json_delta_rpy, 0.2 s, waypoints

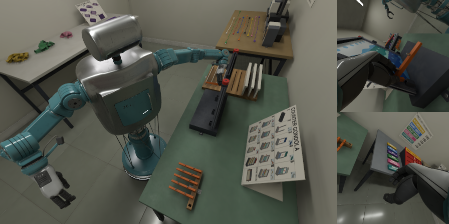R 396 -396 1021, 0 0 -100, 100 0 0, 38, tips 15 20 124, 24 74 125, 6 73 125. L 196 665 870, 48 -14 -87, -41 84 -36, 5, tips 15 -37 124, 24 -58 125, 6 -57 125. Base. Camera 749 -169 1600, -57 36 -74, 58 81 -5

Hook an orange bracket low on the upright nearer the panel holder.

{"right": {"position": {"x": 0.1, "y": 0.1, "z": 0.0}, "thumb": {"thumb_x": -0.6, "thumb_y": 0.1, "thumb_z": 0.0}, "middle": {"middle_x": -0.1, "middle_y": -0.7, "middle_z": -0.1}}, "left": {"position": {"x": 5.0, "y": 0.4, "z": -6.1}, "rotation": {"roll": -1.2, "pitch": 1.3, "yaw": -0.5}, "grip": 0.00, "thumb": {"thumb_x": 0.9, "thumb_y": -17.9, "thumb_z": -6.9}, "index": {"index_x": -1.0, "index_y": 8.0, "index_z": -3.3}, "middle": {"middle_x": -0.7, "middle_y": 9.1, "middle_z": -4.5}}, "base": {"forward": 0.0, "left": 0.1, "turn_left": 0.0}}
